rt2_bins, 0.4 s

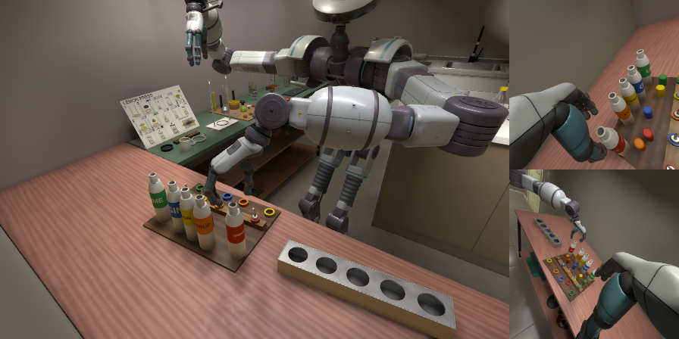R 539 -364 516, 0 0 -100, 74 68 0, 119, tips 21 -14 152, 30 130 154, 6 130 155. L 807 171 247, 0 0 -100, -95 32 0, 65, tips 22 -15 154, 34 -100 155, 9 -100 155. Base. Camera 1130 661 677, -55 -66 -52, -75 66 -4

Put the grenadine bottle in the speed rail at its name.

0 128 128 128 128 128 128 0 128 128 128 128 128 128 128 128 128 129 127 106 128 128 128 115 128 128 128 128 128 128 128 128 128 128 128 128
